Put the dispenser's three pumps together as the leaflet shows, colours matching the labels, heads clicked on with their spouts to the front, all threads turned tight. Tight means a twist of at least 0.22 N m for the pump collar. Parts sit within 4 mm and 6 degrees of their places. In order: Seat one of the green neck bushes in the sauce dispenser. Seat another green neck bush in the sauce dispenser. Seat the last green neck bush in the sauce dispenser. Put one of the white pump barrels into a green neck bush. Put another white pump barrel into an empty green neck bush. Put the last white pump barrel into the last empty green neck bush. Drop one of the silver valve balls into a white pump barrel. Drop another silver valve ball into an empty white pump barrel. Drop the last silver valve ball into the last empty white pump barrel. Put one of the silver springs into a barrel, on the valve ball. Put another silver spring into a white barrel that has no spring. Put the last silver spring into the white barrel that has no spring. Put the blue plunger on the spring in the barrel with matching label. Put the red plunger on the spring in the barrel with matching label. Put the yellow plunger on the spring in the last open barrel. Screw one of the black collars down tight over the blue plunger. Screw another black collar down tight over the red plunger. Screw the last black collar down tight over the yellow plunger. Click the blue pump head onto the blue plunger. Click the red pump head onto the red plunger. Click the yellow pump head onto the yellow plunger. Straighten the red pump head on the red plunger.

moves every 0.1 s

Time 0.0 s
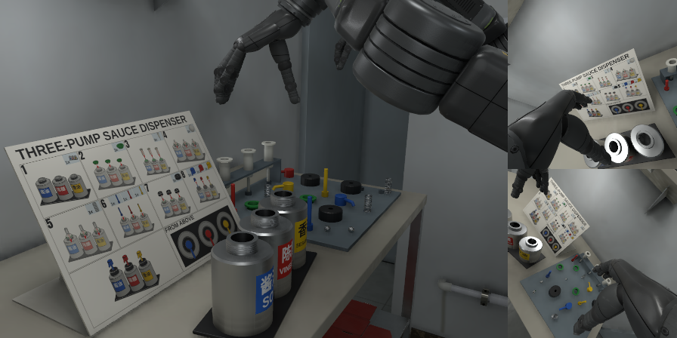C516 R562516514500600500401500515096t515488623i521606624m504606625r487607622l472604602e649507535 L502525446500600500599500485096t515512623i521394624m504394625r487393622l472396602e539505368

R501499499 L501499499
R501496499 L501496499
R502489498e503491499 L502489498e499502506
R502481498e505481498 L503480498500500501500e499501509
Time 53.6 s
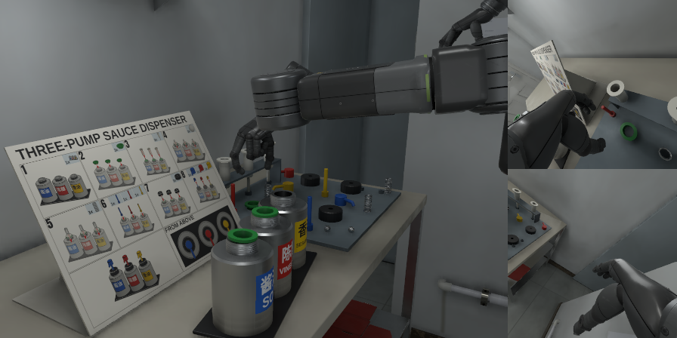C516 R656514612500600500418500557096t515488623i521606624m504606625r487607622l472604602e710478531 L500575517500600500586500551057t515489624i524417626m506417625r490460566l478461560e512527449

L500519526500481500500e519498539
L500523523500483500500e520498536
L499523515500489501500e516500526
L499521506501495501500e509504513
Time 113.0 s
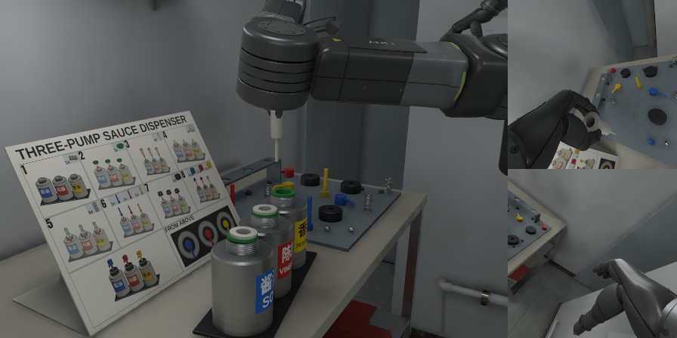C516 R656514612500600500418500557096t515488623i521606624m504606625r487607622l472604602e709478531 L512538497501600500521500402019t514472624i524438625m506438624r490457556l478458551e507511398

L502490433
L502491433e522531453
L502492435e524534459
L502497444
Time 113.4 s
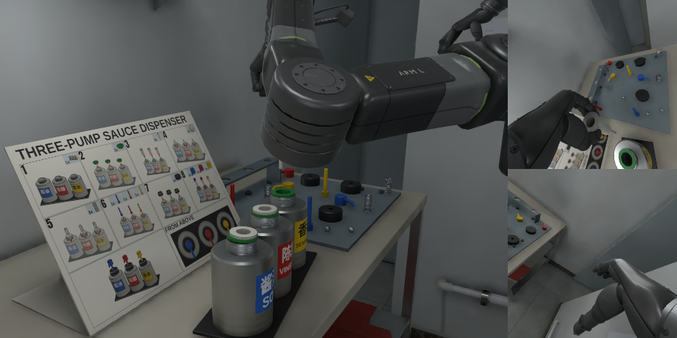C516 R656514611500600500418500557096t515488623i521606624m504606625r487607622l472604602e709478531 L513535470501600500521500402019t514472624i524438625m506438624r490457556l478458551e516523378

L502503455
L502510471498501499500
L501514486
L500511496499500499500t501493499i498506498m501503500
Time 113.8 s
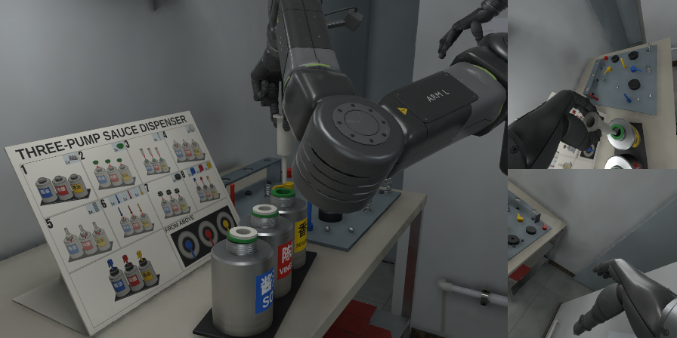C516 R656514611500600500418500557096t515488623i521606624m504606625r487607622l472604602e709478531 L513539457502600499520498402019t514472624i524438625m506438624r490457556l478458551e524531369

hold
hold
Li499506498
L501499500
hold
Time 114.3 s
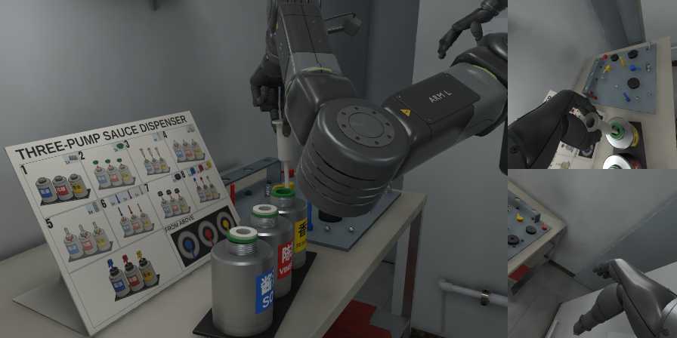C516 R656514611500600500418500557096t515488623i521606624m504606625r487607622l472604602e709478531 L513540457502600499521498402020t514472624i524438625m507438625r490457556l478458551e524531368

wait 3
L501499502
hold
hold
L501500500
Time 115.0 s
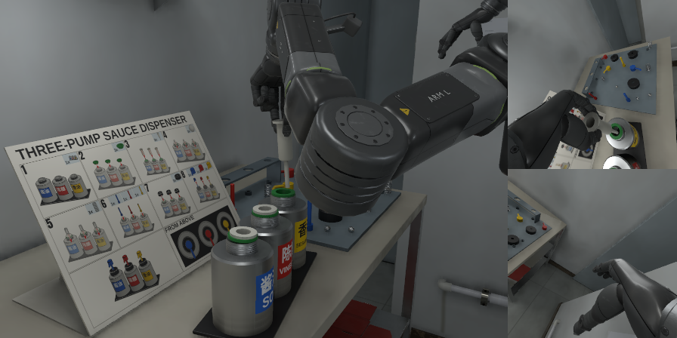C516 R656514611500600500418500557096t515488623i521606624m504606625r487607622l472604602e709478531 L513540457502600499521498402020t514472624i524438625m507438625r490457556l478458551e524531369

hold
hold
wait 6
L502500500503500504500
L502501500505500507500
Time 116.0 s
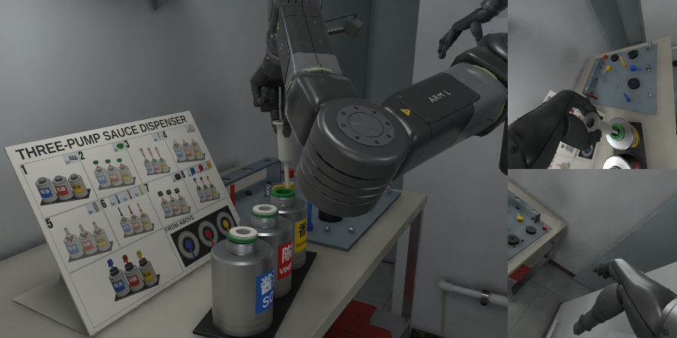C516 R656514611500600500418500557096t515488623i521606624m504606625r487607622l472604602e709478531 L513540457501600500521500402020t514472624i524438625m507438625r490457556l478458551e525532368

L503504500505500506500
L502507500503500504500
L502512499503500502500e511511493
L501516498504500501500e515515491
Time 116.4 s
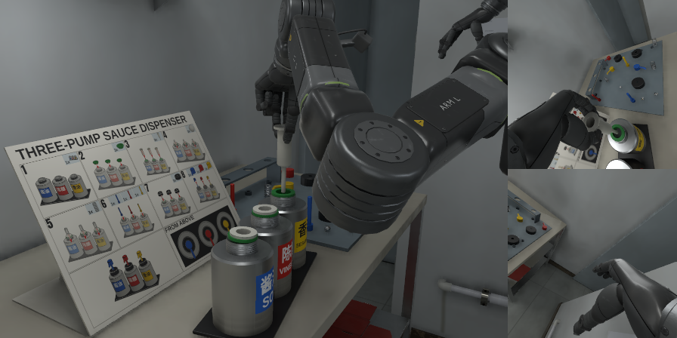C516 R656514611500600500418500557096t515488623i521606624m504606625r487607622l472604602e709478531 L514543457494600505521506402020t514472624i524438625m507438625r490457556l478458551e529535365

L501520496508500501500e526523484
L501523494512500503500e537529480
L502521493513500503500e540530482
L503516495511500502500e535526488
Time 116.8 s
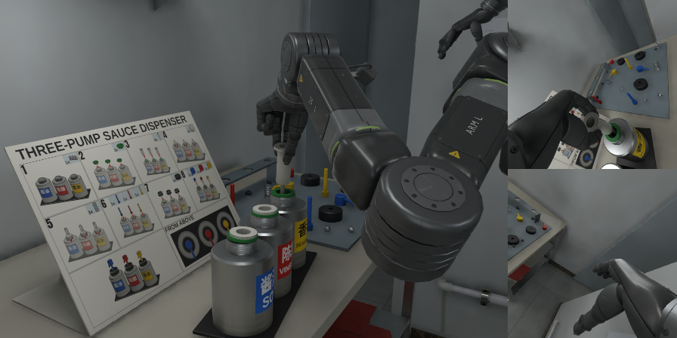C516 R656514611500600500418500557096t515488623i521606624m504606625r487607622l472604602e709478531 L514552456491598519520521404020t514472624i524438625m507438625r490457556l478458551e542546358

L502509498507500501500
hold
hold
hold
